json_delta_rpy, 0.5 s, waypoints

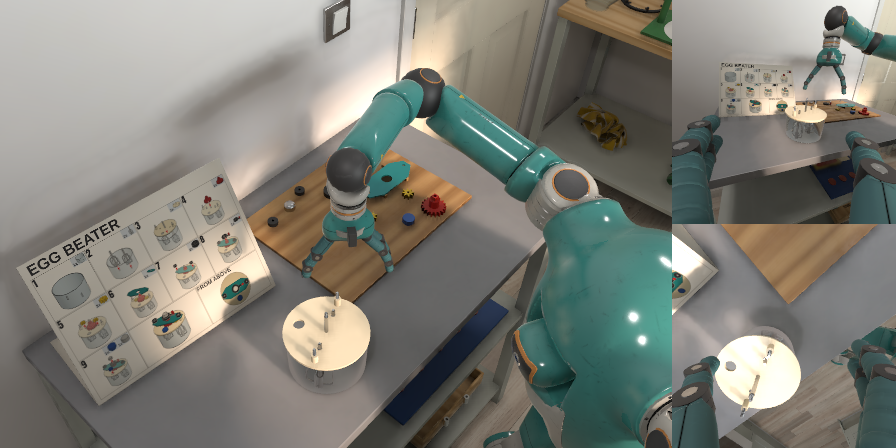R 442 -225 185, -1 1 -100, -100 -3 1, 126, tips 0 -77 144, 12 77 145, -12 76 145. L 453 196 197, 36 -93 -7, -93 -37 0, 126, tips 0 75 145, 12 -74 147, -12 -74 147. Base. Camera 572 609 1170, -9 -69 -72, -99 13 0

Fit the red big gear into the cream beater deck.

{"right": {"position": {"x": -65.2, "y": -100.6, "z": -28.8}, "rotation": {"roll": -0.5, "pitch": -0.1, "yaw": 7.2}, "grip": 0.83, "thumb": {"thumb_x": 0.0, "thumb_y": 14.5, "thumb_z": 1.6}, "index": {"index_x": 0.0, "index_y": -22.0, "index_z": 2.2}, "middle": {"middle_x": 0.0, "middle_y": -21.8, "middle_z": 1.4}}, "left": {"position": {"x": -0.1, "y": -0.3, "z": -0.2}}, "base": {"forward": 0.1, "left": 0.0, "turn_left": 0.0}}
